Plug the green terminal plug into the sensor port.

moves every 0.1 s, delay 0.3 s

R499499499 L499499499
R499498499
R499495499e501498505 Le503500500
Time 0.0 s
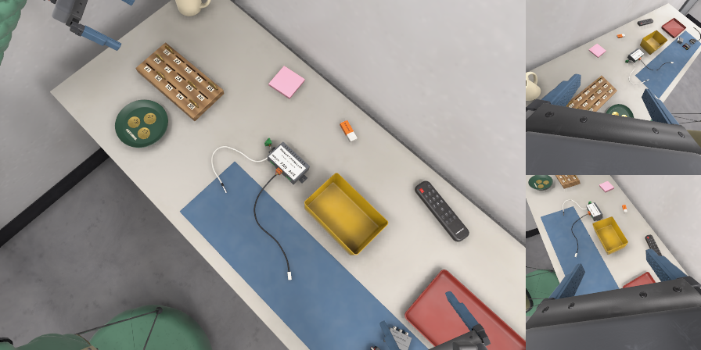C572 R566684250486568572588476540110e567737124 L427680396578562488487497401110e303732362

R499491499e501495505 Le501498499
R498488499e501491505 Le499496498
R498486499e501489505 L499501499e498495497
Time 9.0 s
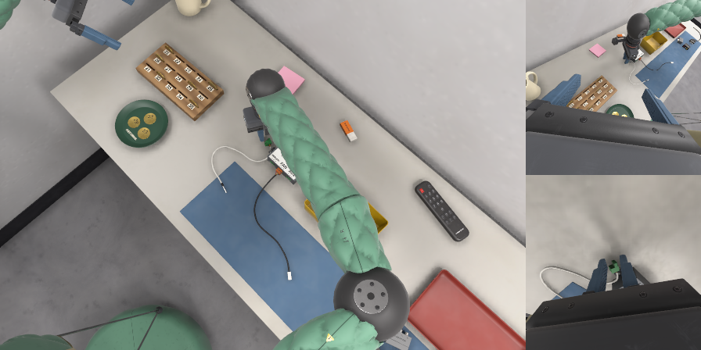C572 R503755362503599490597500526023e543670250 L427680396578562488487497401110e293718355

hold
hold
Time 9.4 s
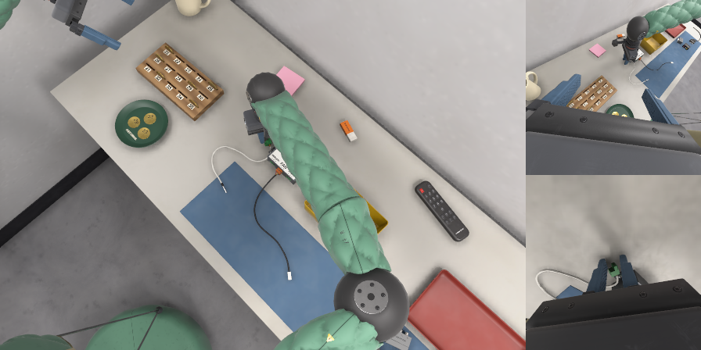C572 R503757362503599490597500526023e543671250 L427680396578562488487497401110e293718355

hold
hold
hold
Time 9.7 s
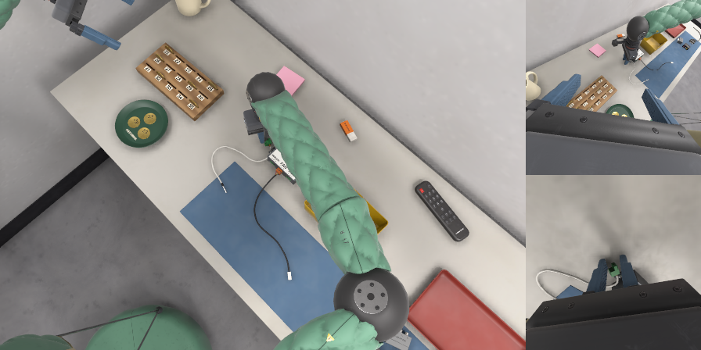C572 R503757362503599490597500526011e543671250 L427680396578562488487497401110e293718355

hold
hold
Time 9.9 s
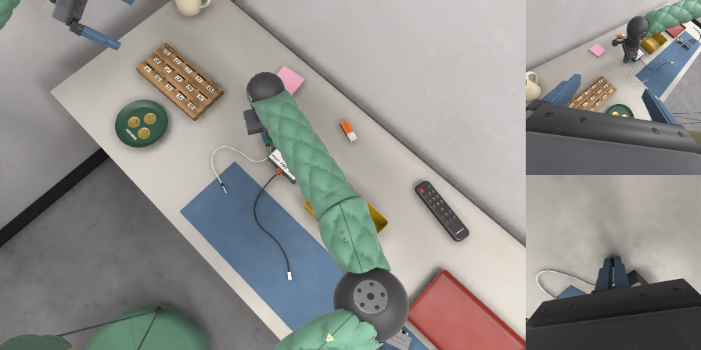C572 R503757362503599490597500526006e543671250 L427680396578562488487497401110e293718355

hold
R500495498 L505503493499498499460
R500491498500501500500 L510509486498495499460
R498487497501503503500 L518516477496491498460
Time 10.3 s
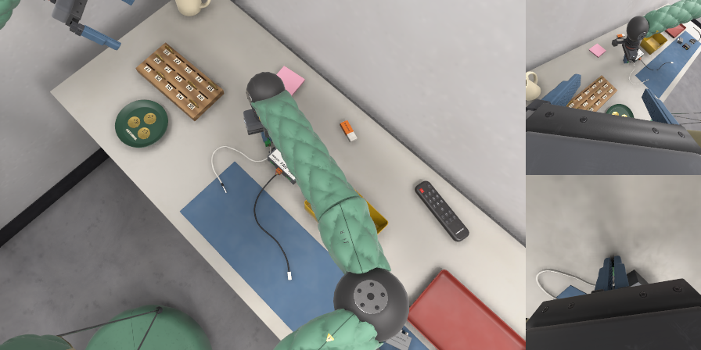C572 R503757362503599490597500526006e543671250 L427680396578562488487497401110e293718355

R496486495503506506500 L525522469494487497460
R495489492504509509500 L528527465492486496460
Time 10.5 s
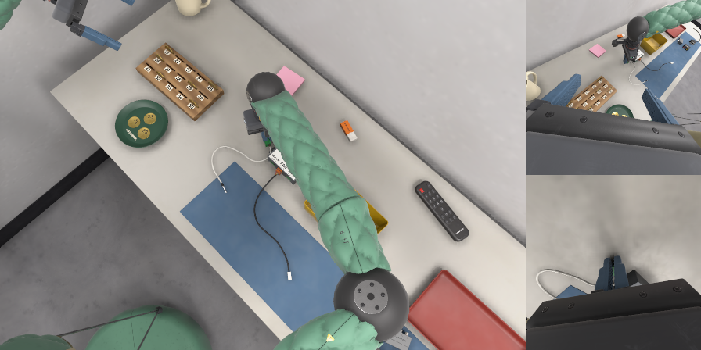C572 R503756362503599490597500526006e543670250 L428682395578561489489496401109e292719354

R494492490504512512500 L529528463492485496476
R492494490505512514500 L529528465493485496500e510525494
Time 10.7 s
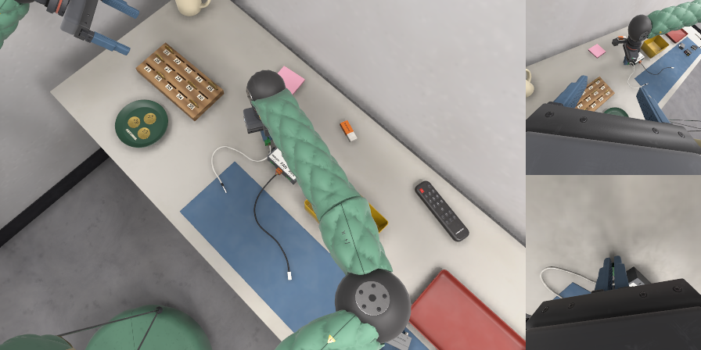C572 R503753361500600491597503523006e545670248 L433686390580560493497493400067e291722353

R493493491505513514500 L530529464492485496500e516530494
R493494491505513514500 L529528464492486497500
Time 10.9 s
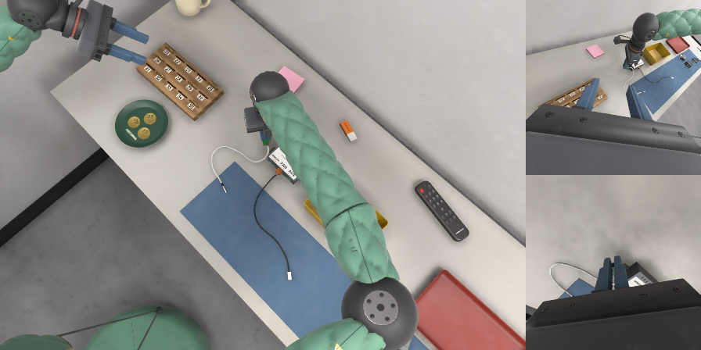C572 R501751360492600495598509515006e548672243 L439692382582557498507486401035e290725351

R492494491505513514500 L528529464492486497500
R493493491505513513500 L528529464493485496500
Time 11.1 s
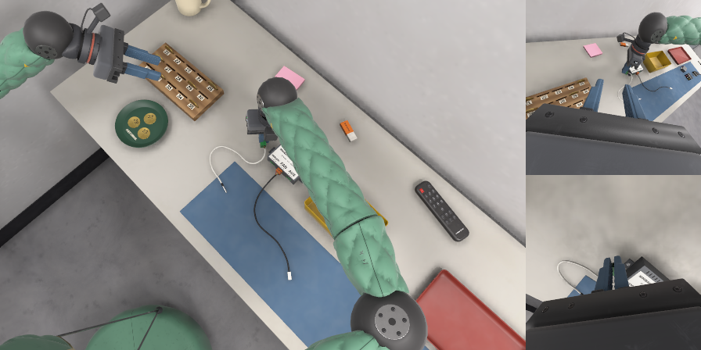C572 R500750358481598500598519507006e552675238 L446699375584555505518481404035e293731350

R493493491505513513500 L528528465493485496500
R493492491505513514500 L528528464492485496500
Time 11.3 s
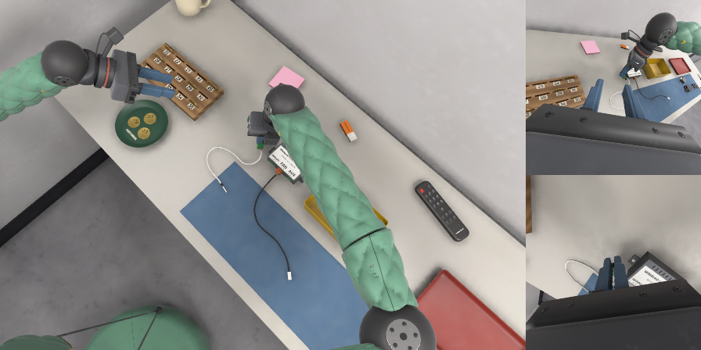C572 R498749356471596506596529498006e556678233 L452706367584553511528474408035e297737349

R493492491505513514500 L529529463492485497500
R494493492505512514500 L528528465493485497500
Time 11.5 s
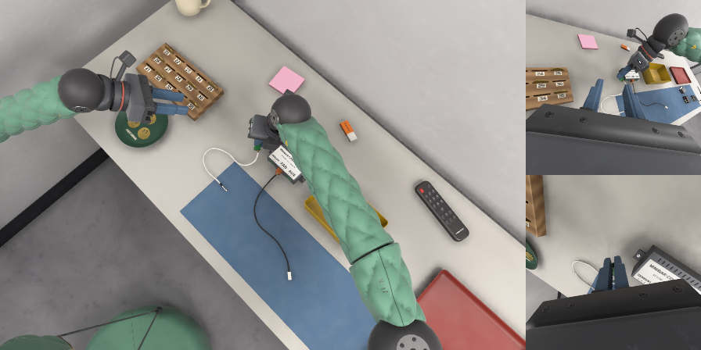C572 R497748355463592512592538489005e559681227 L458712360584551517538468413035e303745347

R494492492506512514500e509519478 L527528466493486497500
R494492491506513514500 L525526469494487497500
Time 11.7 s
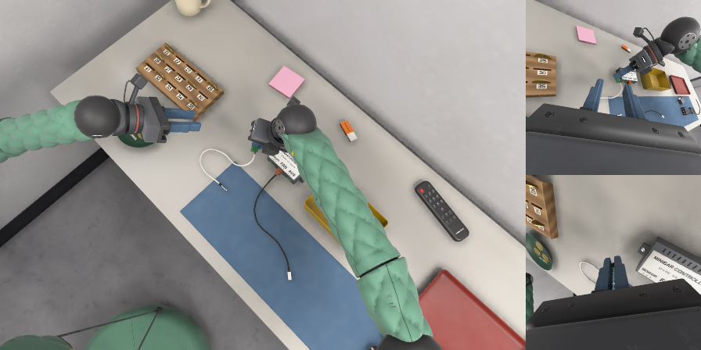C572 R495747353455587520586548482006e562684221 L464719352583550524546461420035e312756343

R494491491505513513500 L521520477495490497500
R494492492505513513500 L514513487497494498500
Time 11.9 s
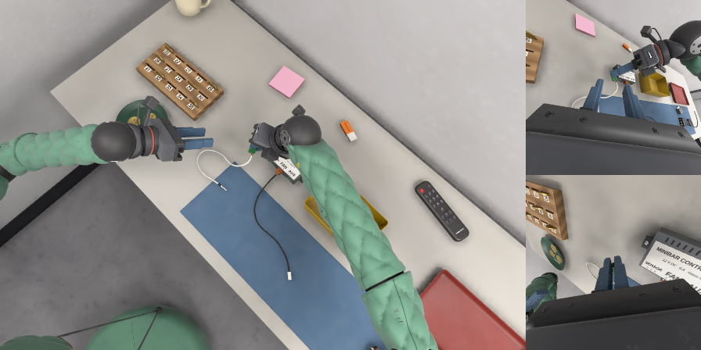C572 R494745351449582527579557476006e565688216 L470725345581550530554456428035e322765338

R494492492505513514500 L508507495499497500500
R494492492505512514500
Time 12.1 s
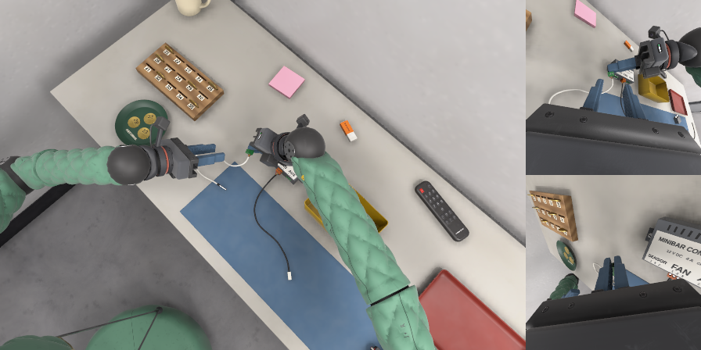C572 R492744349444575536570566472005e567690210 L476731339579550535559452435035e329773333

R494492492505512513500 L501500500
R496493493505511511500
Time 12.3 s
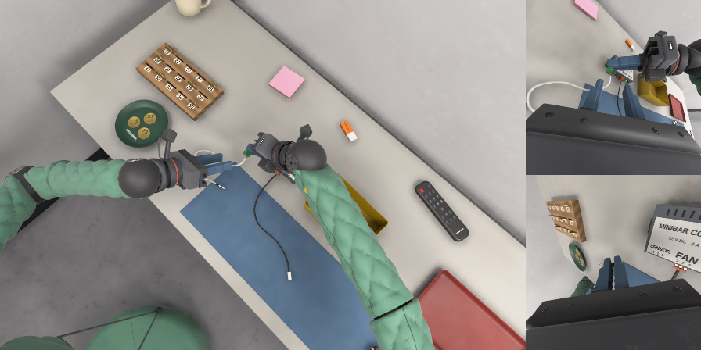C572 R491742348441568544560573467005e568694204 L478734337579549537561450438035e332775331

R496494495504509509500
R497496497502505505500 L499498499
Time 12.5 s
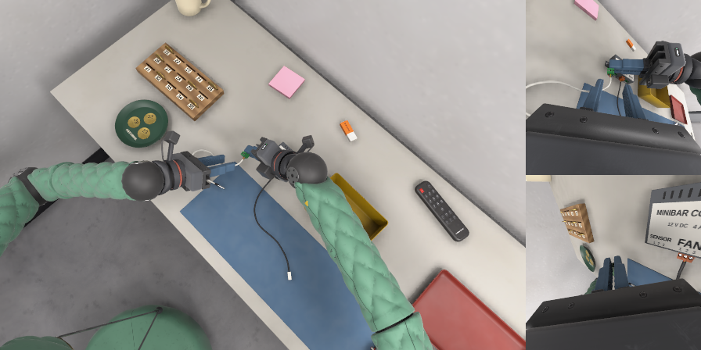C572 R490741346439560552549580465005e570696199 L479734337578550537561450439035e332775331

R498498498501502502500
hold
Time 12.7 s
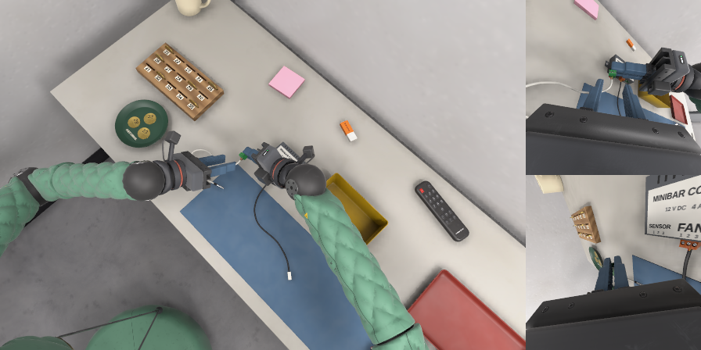C572 R490740345439553559539585464005e571698195 L479734337578550537561450438035e332775331

R499498499
hold
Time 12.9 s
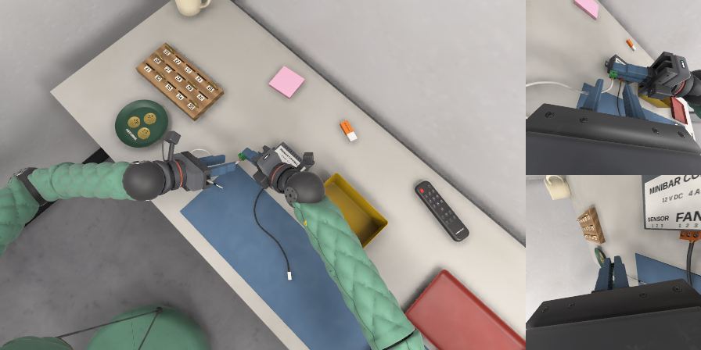C572 R489739345439550561536586464005e571698194 L479734337578550537561450438035e332775331

hold
hold
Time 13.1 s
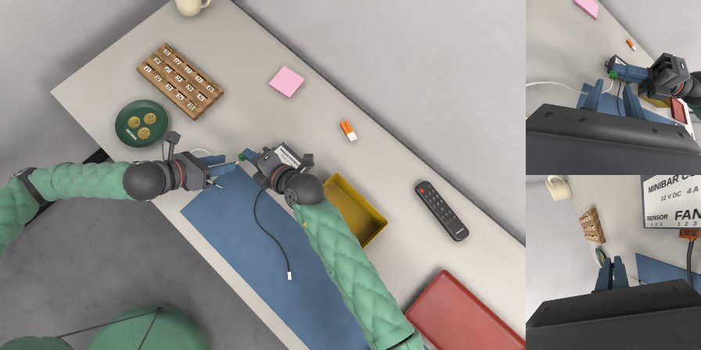C572 R489739344439550562535587464005e571699194 L479734337578550537561450438035e332775331

hold
R498499500 L499498499
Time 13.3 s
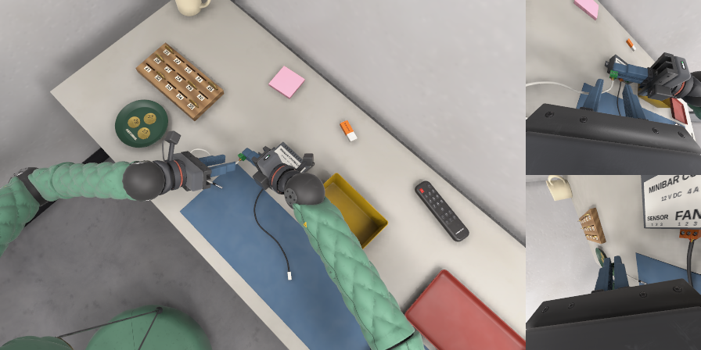C572 R489739344439550562535587464005e571699194 L479734337578550537561450438035e332775331

R498499501 L498497499
hold
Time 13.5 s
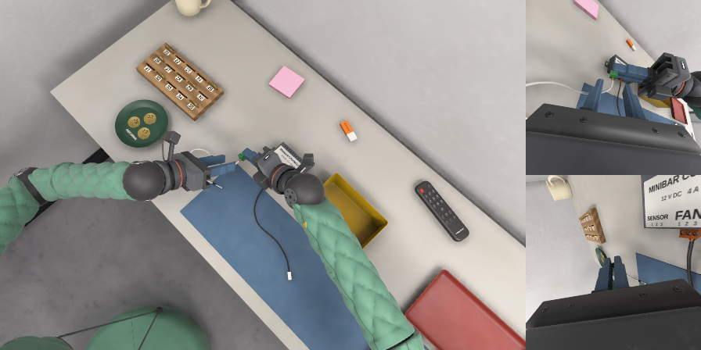C572 R489739344439550562535587464005e571699194 L479734337578550537561450438035e332775331

hold
hold
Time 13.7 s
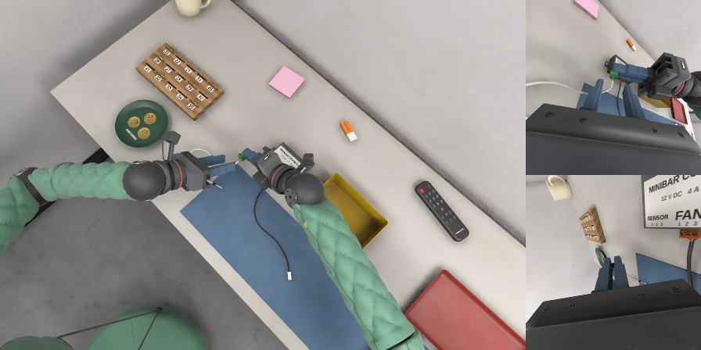C572 R489739345439550562535587464005e571699195 L479734337578550537561450438035e332775331

L502501501500500500488
L505503502
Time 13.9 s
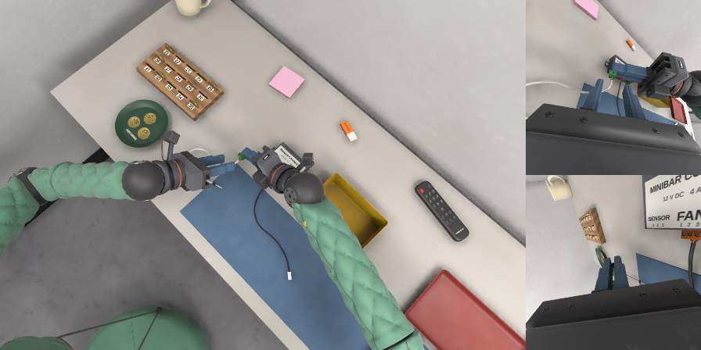C572 R489739345439550562535587464005e571699195 L479734337578550537561450438035e332775331

L509505504500499499500
L511507506e509503499
L511507506500499500500e509502500
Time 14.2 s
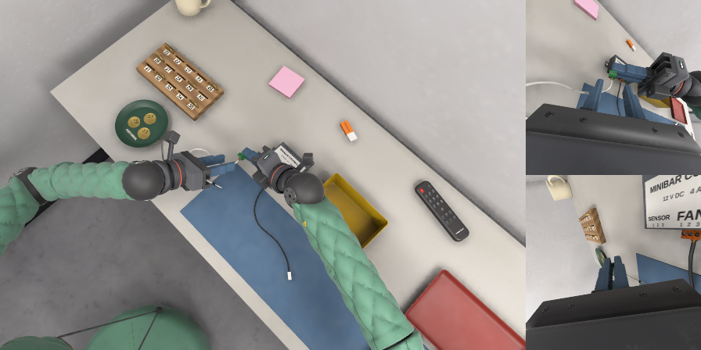C572 R489739345439550562535587464005e571699195 L480734337578550537561450438023e333775331

L509505504500499500500e508502499
L507503503
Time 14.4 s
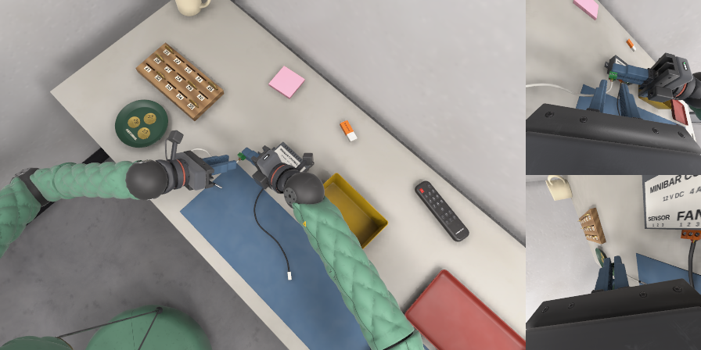C572 R489739345439550562535587464005e571699195 L482736338578549538561450439023e334776331

L504502502
L502500501
